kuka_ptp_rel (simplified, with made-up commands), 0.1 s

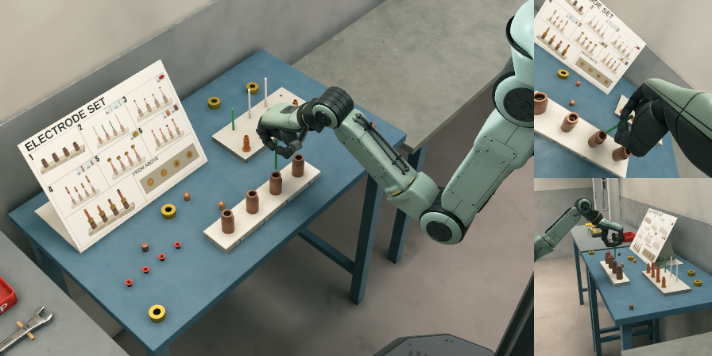R joints 7 6 122 -9 -86 9, 592 -74 158, 9 -4 -100, 94 -32 10, 0, tips 22 44 129, 25 64 131, 8 54 75, -14 51 67. Torso joints 734. Base. Camera 103 1056 1402, 28 -62 -74, -91 -41 0

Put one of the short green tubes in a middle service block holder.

PTP_REL {A1 -0.13, A2 -0.07, A3 0.03, A4 -0.09, A5 0.03, A6 0.10}
SET_thumb({thumb_x 0.0, thumb_y -1.6, thumb_z 0.5})
